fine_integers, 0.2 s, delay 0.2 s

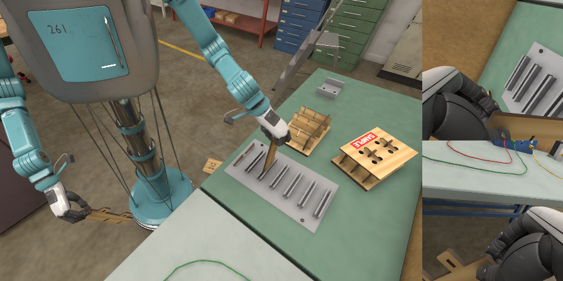R 391 -128 914, -5 38 -92, 100 5 -3, 0, tips 15 39 124, 21 54 125, 4 54 125. L 346 530 1079, -23 29 -93, -78 -62 0, 8, tips 15 -34 124, 21 -59 125, 4 -57 125. Base. Camera 756 254 1587, -66 10 -74, 18 98 -2
39081,-12809,91434,-19421,-20371,-3465,44,1547,3862,12424,2116,5385,12512,424,5428,12538,34563,53030,107916,-26382,12744,5153,823,1548,-3434,12431,2101,-5857,12535,410,-5656,12525,0,0,0

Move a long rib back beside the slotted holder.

39079,-12808,91452,-19418,-20367,-3468,0,2052,5851,11634,1981,3934,11881,459,4759,12235,34561,53033,107917,-26381,12745,5153,26,1549,-3675,12439,2101,-5201,12539,408,-5275,12491,-32,-2,0
